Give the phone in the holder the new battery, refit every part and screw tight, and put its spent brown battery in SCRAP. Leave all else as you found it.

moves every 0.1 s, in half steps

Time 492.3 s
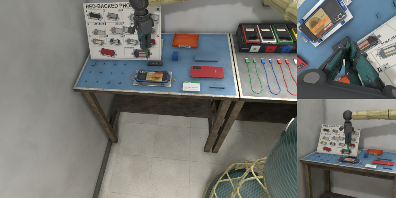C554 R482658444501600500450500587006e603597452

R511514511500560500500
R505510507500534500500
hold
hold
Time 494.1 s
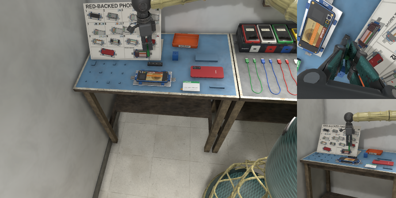C554 R484662446500600500488500599006e604599452

R500504498
R500508498
R500510498
hold
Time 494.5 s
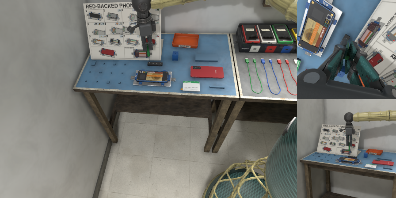C554 R484662446500600500488500599006e604598452

hold
R500504500
R500496500
R500490500
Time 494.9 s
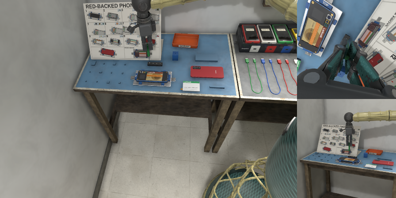C554 R484662446501600500488500599006e604598452

R500484498
R500488498
hold
hold
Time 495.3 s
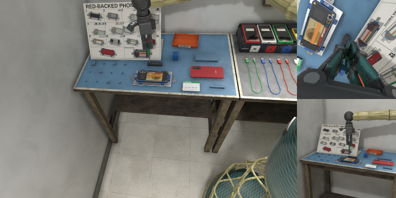C554 R484660446501600500488500599006e604597452

R500506500
R500510500500498500500
R500512500
R498510500
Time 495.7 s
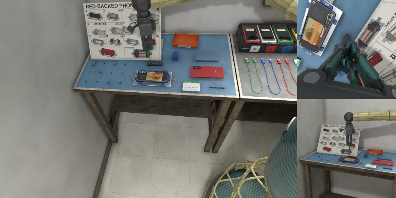C554 R484662446501600500487500599006e604598452

R500508498
R500510498
hold
hold
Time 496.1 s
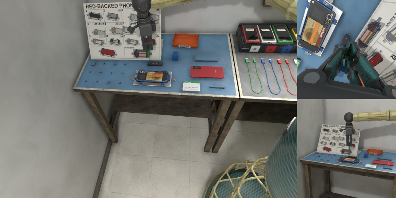C554 R484662446500600500487500599006e604598452

R500504500
R500498500
R500500500
R500504500
R500506500
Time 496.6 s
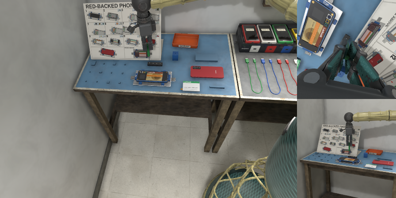C554 R484662446501600500487500599006e604598452

R500510500
hold
hold
R498504500
R498498498
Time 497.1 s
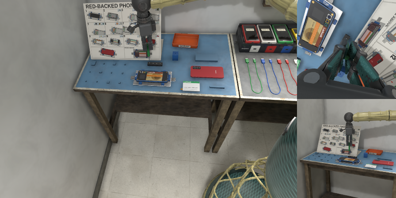C554 R484662446501600500487501599006e604598452

R498500498
R500504498
R500506500
R500506500
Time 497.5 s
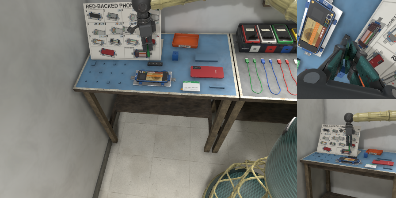C554 R484663446501600500487500599006e604598452

hold
hold
R499500492500502500500
R497492484500510500500
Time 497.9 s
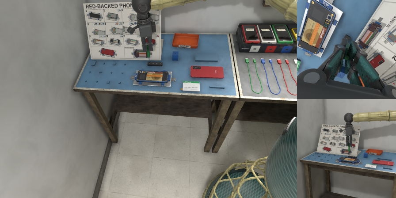C554 R484663446500600500488500599006e604598452

R500470474500530498500
R509452473502554498500
R543454494504578498500
R578468523504594498500e570478523
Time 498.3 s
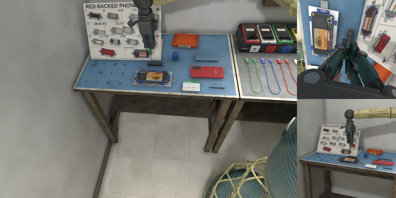C554 R489655443502600502534497594006e606593453

R601476541502598498500e594490529
R604484544502596498500
R599488539506594499500
R591498532506586497500
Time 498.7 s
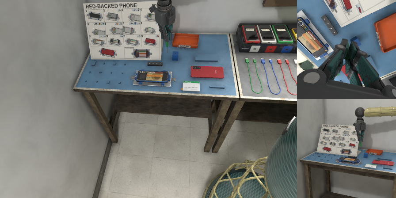C554 R511651451504600503587495550006e627590458

R568506524504564498500
R543514516502540498500
R519510508500518498500
hold
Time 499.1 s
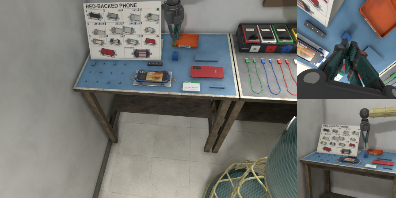C554 R519653454506600503596494526006e636590459

hold
hold
R500508500
R500516500
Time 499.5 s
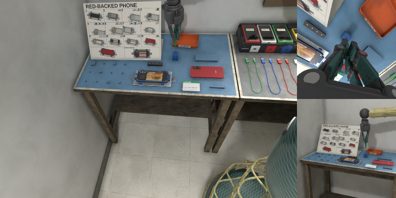C554 R519654454506600503596494526006e636590459

R500514500
R500508500
R500504500
R500504498
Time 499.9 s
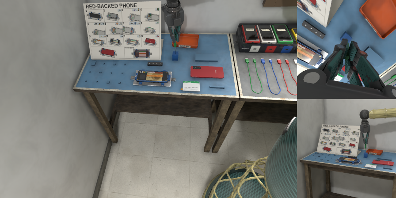C554 R519656455506600503596494526006e636591459

R500506498
R500508498
hold
hold
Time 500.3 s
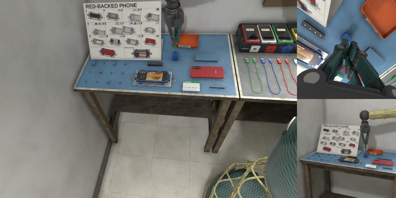C554 R519658454506600503596494526006e636591459

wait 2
R500502502
R502504502
R504506502
R502508500502502500500
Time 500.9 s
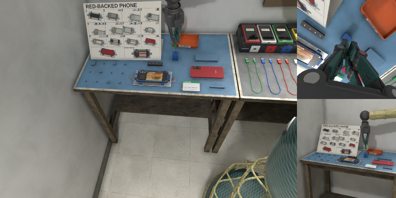C554 R519659455505600502596495526006e637592459

R500510500
R500510500502500498500
hold
hold
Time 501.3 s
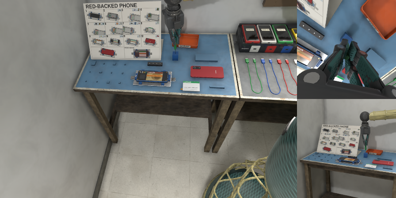C554 R519660455505600503596494526006e637592460

hold
R502502502500500502500
R502506502498500504500
R504512502495500506500
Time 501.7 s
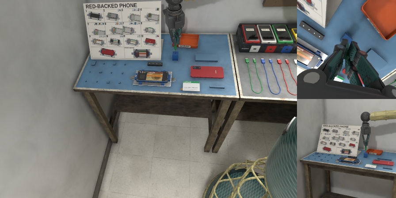C554 R520661455503600501597497526006e638593460

R504514502497500506500
R502516502
R500514500
R500512500
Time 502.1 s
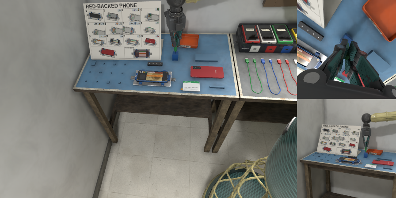C554 R520664455501600500597499526006e640595460

R500508500
R500504500
hold
hold
R500502500500500500524
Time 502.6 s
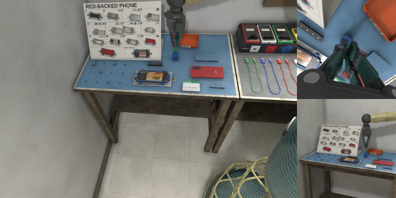C554 R520665455501600500597499526006e640595460

hold
hold
hold
R500490498
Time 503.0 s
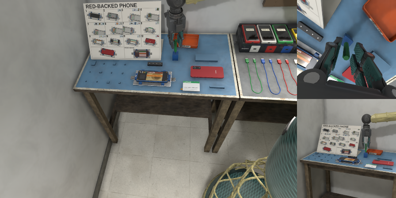C554 R520666456501600500597499526030e640596460

R500474498
R500460498
R498452498
R496454496500498500500
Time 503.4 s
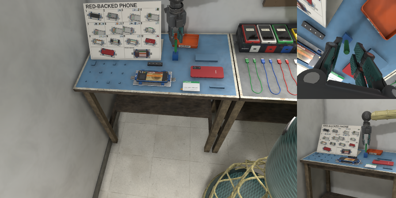C554 R520658455501600500597499526030e640592460

R491464491500494500500e490494499
R478480476500482500510
R458498456500464500500
R439510438500450500520
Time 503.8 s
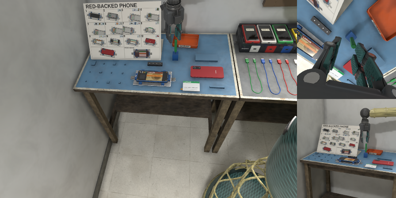C554 R517653452500600500594500535035e635591459

R432518430500444500500
R434528432500442500510e429518487
R440542436500442500500
R441554440500442500509
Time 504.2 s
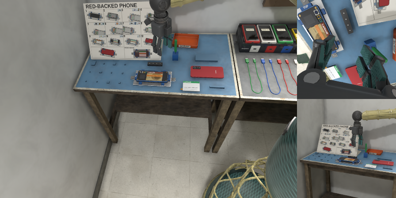C554 R501660437501600500567499574061e620594457

R443558443500442500500
R445558443500444500509
R449558447500446502500
R456552454498452502504e451534483
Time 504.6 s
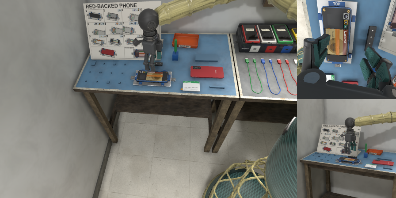C554 R489672425501600500531500595080e605599453

R467540465498464502500e463528487
R480524478500478500500e477514490
Re490504497
R498500498
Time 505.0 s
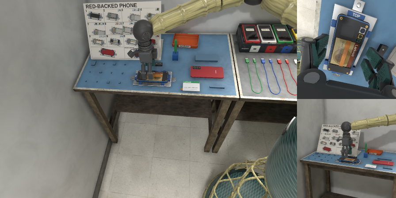C554 R484678420501600500513500599084e599603450

hold
R500498500
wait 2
R500498500
hold
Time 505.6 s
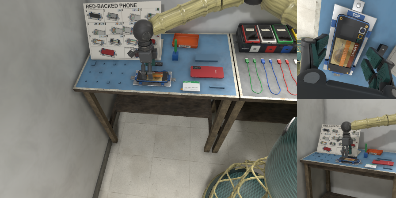C554 R484678420501600500513500599084e599603450

R500498498
hold
hold
R510514499500500500497
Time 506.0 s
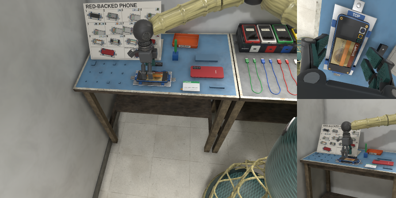C554 R485678419501600500513500599084e599603450

R518528498
R518536498
R512534499
R504524498
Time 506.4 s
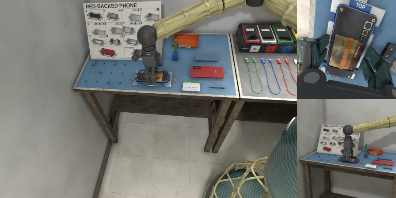C554 R488685419501600499513500599081e602606451

R500510498500500500488
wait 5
R500498500
R500494500
R500492500
R500488500
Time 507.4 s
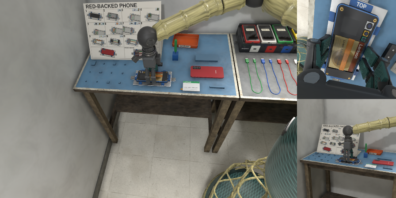C554 R488686419501600499513501599073e602606451

R500486500
R500490498
R500492498
R502486498
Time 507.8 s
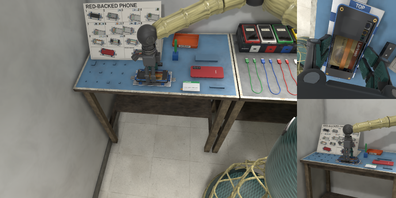C554 R488683419501600499513500599073e602605451

R514482499
R530480503
R564488506
R594500507
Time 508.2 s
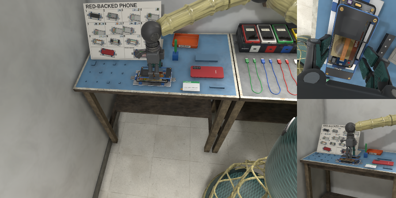C554 R495680420501600500513500599073e609602454

R610506508e600504529
R614506508
R612506508
R614506508
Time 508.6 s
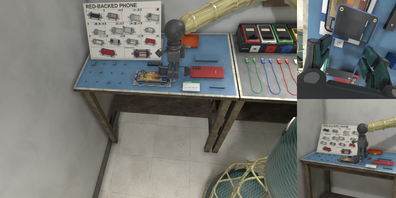C554 R519681421500600500513500599073e631602459

R614506508
R614506508e614506508
R612506508e614510502
R610508508
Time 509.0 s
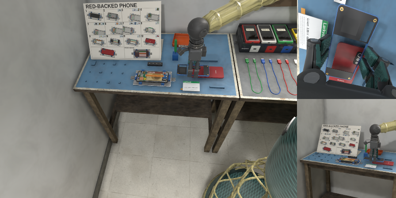C554 R540682422500600499513500599073e656603460

R592506508
R570502504
R538502501
R512502501
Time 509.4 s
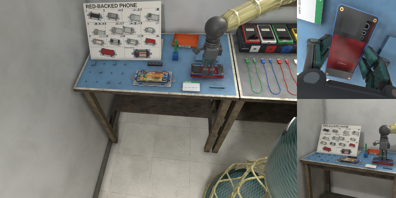C554 R559683424501600499513501599073e671603459

R500500500
hold
Re498488502
R500506500
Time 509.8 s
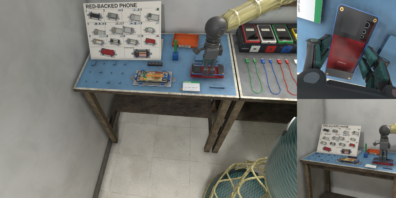C554 R559683424501600499513501599073e671602459

R498514500
R500518498
R500512500
R500510500
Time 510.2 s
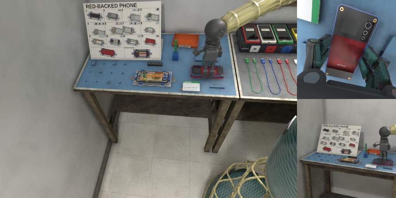C554 R559687424501600499513501599073e671602459

R498508498
hold
hold
hold
R500504500500500500510
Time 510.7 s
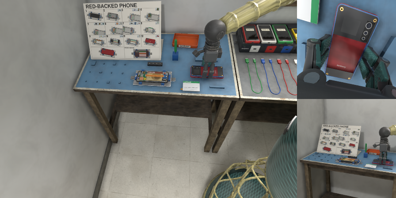C554 R559687424501600499513501599073e671602459

R500504500500500500507
hold
hold
R498494498
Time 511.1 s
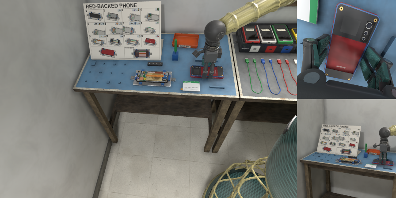C554 R559688424501600499513501599081e671603459

R498488498
R500478500
R500466500
R484456497501500506493
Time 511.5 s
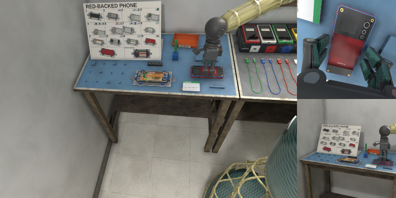C554 R559683424501600499513501599081e671601459

R456452494503500516500e496494502
R424462491505502529484
R403482489506502539500
R391496486506502545489
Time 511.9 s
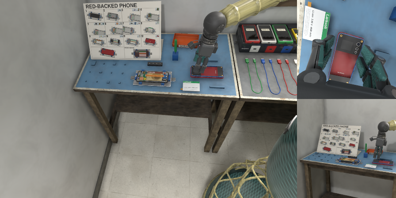C554 R547676423486599502514500599063e667600459

R389500488508502545500
R387498486508502547489e464538503
R387498486506502547500
R391498488506502547490
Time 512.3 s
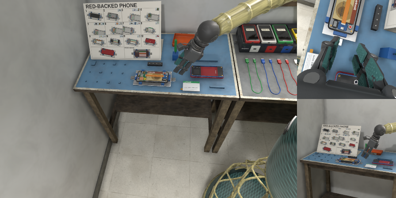C554 R520676420452587508516500599041e659607460

R395496488508502547500
R413504488506500541495
R443512491503500530500
R470512497502500520500
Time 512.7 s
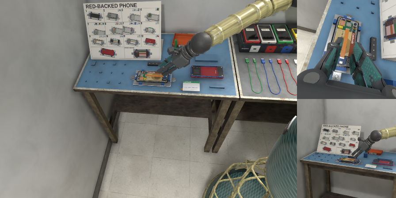C554 R502676418430571512517500599026e651616460

hold
hold
hold
hold
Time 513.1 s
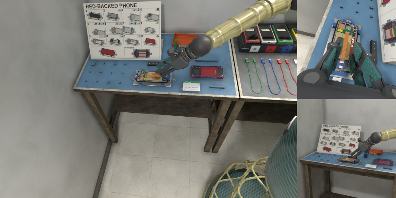C554 R501677418427568512517500599026e651618459

hold
hold
R498502500
hold
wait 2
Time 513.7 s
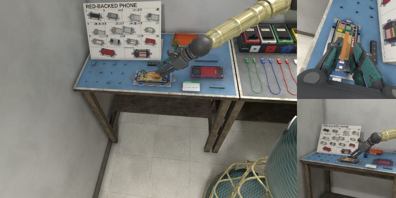C554 R501678418427568512517500599026e651618459

R500512498500502500495e502516498
R500522498
R500520498
R500510500
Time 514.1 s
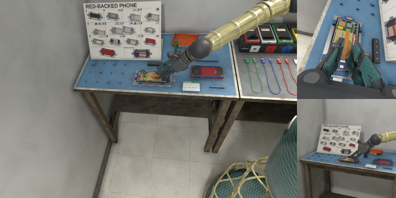C554 R501681418427568513518500598021e651621459

R500506500
R498506500500500500479
hold
hold
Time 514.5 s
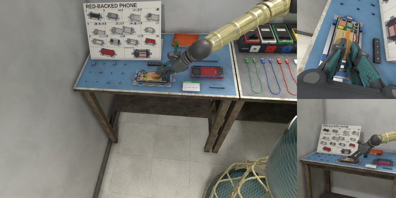C554 R501681418427567512517501598011e651621459

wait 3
R498502500
R500500500
R500496500
R500492500
R500490500
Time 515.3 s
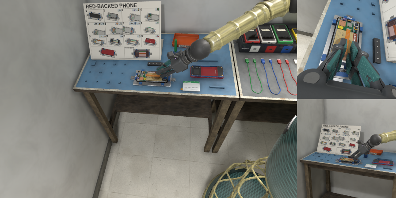C554 R501681418427568513518501598011e651621459

R500490500
R500488500
R500486500
R510486503
